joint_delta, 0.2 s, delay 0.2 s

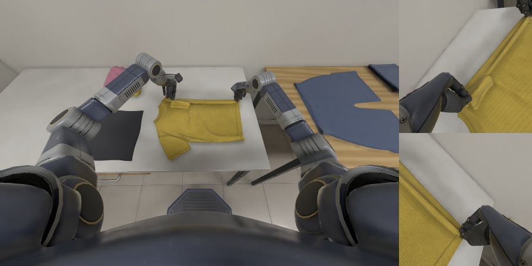R joints 37 55 -64 68 42 -60 9, 647 -214 850, 0 0 -100, 98 21 0, 0, tips 15 42 124, 22 48 125, 6 50 126, -13 47 122, -27 49 109. L joints 30 70 -75 70 57 -71 19, 611 143 895, -18 6 -98, -94 30 19, 0, tips 12 -47 122, 21 -46 124, 4 -54 127, -13 -47 121, -28 -49 110. Torso joints 569. Base. Head 0 60. Camera 101 0 1413, 50 0 -87, 0 -100 0

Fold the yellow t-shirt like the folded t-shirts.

R520480491532485493507501t505535481i496481490m499489494l500500500 L522489473550506461529500t508471484i498516491m501514492r500499501l500499500 E500499
